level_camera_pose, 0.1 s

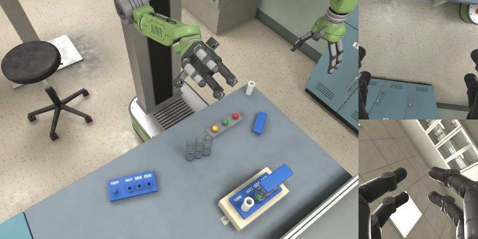R 69 393 352, 20 -37 -91, 74 67 -11, 26, tips 18 -21 147, 18 21 146, -18 21 146, -18 -21 146. L 470 662 705, 0 100 -4, -64 3 76, 126, tips 18 74 147, 18 -74 147, -18 -74 147, -18 74 147. Camera 867, 0 83 56, 100 0 0
R517598338520463409574567489026t500500500i500500500m500500500r500500500 L618666426500600496436503576126t500500500i500500500m500500500r500500500

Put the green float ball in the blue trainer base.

R534600344543463418551585489027i500501500m500501500r500499500
